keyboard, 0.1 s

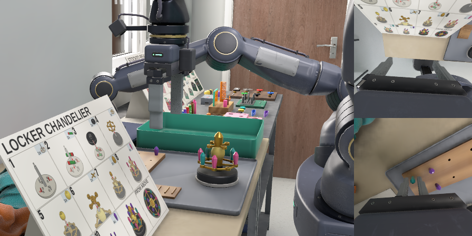R -175 419 1185, 0 100 0, 61 0 79, 23. L -14 181 824, 0 100 0, 27 0 96, 110. Base. Camera 461, 0 22 98, 100 -2 0

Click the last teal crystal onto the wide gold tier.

R> x23
